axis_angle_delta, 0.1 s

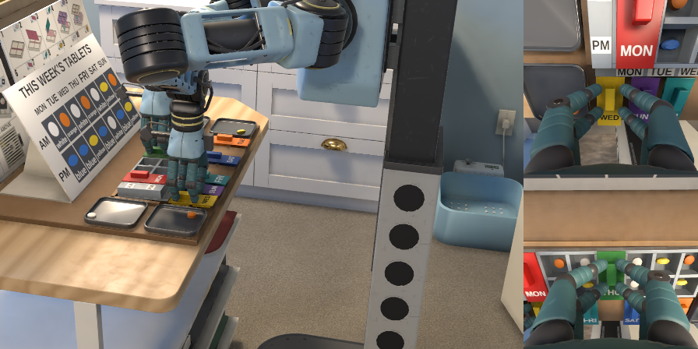R 416 5 835, 0 0 -100, 2 -100 0, 8, tips 18 -11 130, 19 13 130, -19 12 130, -19 -10 130. L 308 153 818, 0 0 -100, 2 -100 0, 22, tips 19 19 131, 19 -19 131, -19 -19 131, -19 19 131. Base. Camera -85 1421 1492, 17 -88 -43, -98 -21 3

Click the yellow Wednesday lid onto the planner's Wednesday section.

right position: 0.0 0.0 0.3; rotation: -0.07 0.11 -0.99 0.2; gripper: 0.0; thumb: 0.0 1.1 -0.4; index: 0.0 -1.8 -0.8; middle: 0.0 -1.7 -0.7; ring: 0.1 1.7 -0.8
left position: 0.0 0.0 0.0; gripper: 2.2; thumb: 0.0 0.0 0.0; index: 0.0 0.0 0.0; middle: 0.0 0.0 0.0; ring: 0.0 0.0 0.0
base: 0.0 0.0 0.0
